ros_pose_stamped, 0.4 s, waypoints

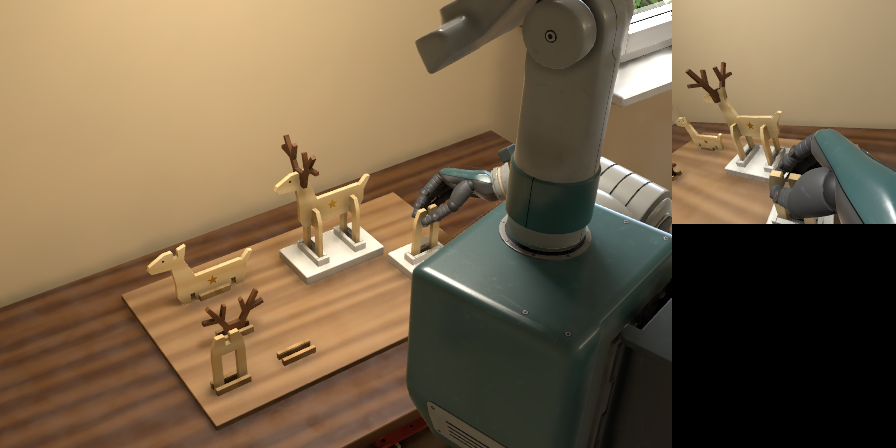R 517 -478 122, 26 72 -64, 96 -22 15, 5, tips 17 40 125, 21 61 126, 3 59 126, -12 70 122, -28 72 109. Base. Camera -248 600 1035, 55 -60 -58, -74 -67 -1
pose: {position: {x: 0.5172, y: -0.4777, z: 0.1223}, orientation: {x: -0.689, y: -0.589, z: -0.368, w: 0.208}}
gripper: {position: 0.0054}
thumb: {thumb_x: 0.0167, thumb_y: 0.0398, thumb_z: 0.1247}
index: {index_x: 0.0213, index_y: 0.0611, index_z: 0.1265}
middle: {middle_x: 0.0030, middle_y: 0.0593, middle_z: 0.1258}
ring: {ring_x: -0.0124, ring_y: 0.0703, ring_z: 0.1217}
little: {little_x: -0.0275, little_y: 0.0725, little_z: 0.1092}
base: {forward: 0.0000, left: 0.0000, turn_left: 0.000}

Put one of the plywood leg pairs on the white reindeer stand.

pose: {position: {x: 0.5174, y: -0.4749, z: 0.1363}, orientation: {x: -0.689, y: -0.589, z: -0.368, w: 0.208}}
gripper: {position: 0.0206}
thumb: {thumb_x: 0.0157, thumb_y: 0.0297, thumb_z: 0.1243}
index: {index_x: 0.0213, index_y: 0.0689, index_z: 0.1259}
middle: {middle_x: 0.0030, middle_y: 0.0680, middle_z: 0.1252}
ring: {ring_x: -0.0124, ring_y: 0.0797, ring_z: 0.1218}
little: {little_x: -0.0271, little_y: 0.0804, little_z: 0.1092}
base: {forward: -0.0004, left: 0.0000, turn_left: -0.001}
